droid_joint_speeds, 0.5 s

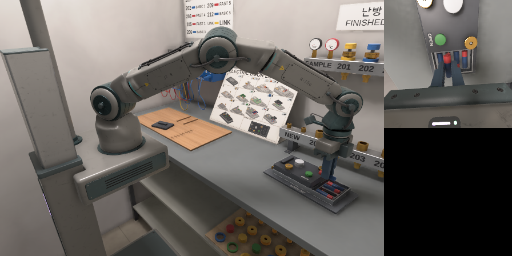R joints 60 61 16 60 -16 61 -127, 466 -532 81, 0 0 -100, 99 -12 0, 12. Torso joints 545. Base. Camera -220 -750 511, 57 72 -40, 77 -64 -5

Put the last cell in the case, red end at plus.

[-0.01, 0.11, -0.01, -0.08, -0.02, -0.03, -0.04, 0.91, 0.000, 0.000, 0.000, 0.000]
